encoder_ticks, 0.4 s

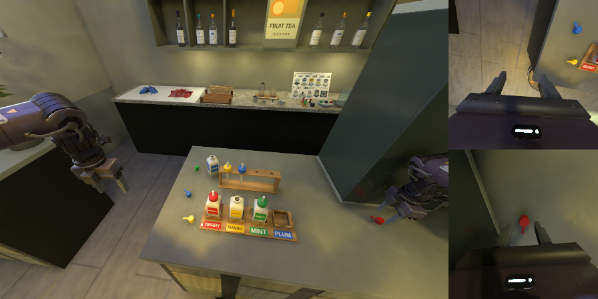R joints 93 62 -128 40 -67 27 -5, 449 -660 53, 0 0 -100, -98 21 0, 47. L joints 137 63 -135 102 -84 19 -58, 457 378 221, 0 0 -100, 1 -100 0, 72. Torso joints 823. Base. Camera 142 -1 645, 78 0 -63, 0 -100 0
3111,2757,593,2502,1286,2359,1991,47,3607,2761,509,3207,1092,2263,1392,72,823,0,0,2048

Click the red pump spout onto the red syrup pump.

3115,2763,597,2515,1283,2350,1995,47,3607,2761,509,3207,1092,2263,1392,72,823,0,0,2048
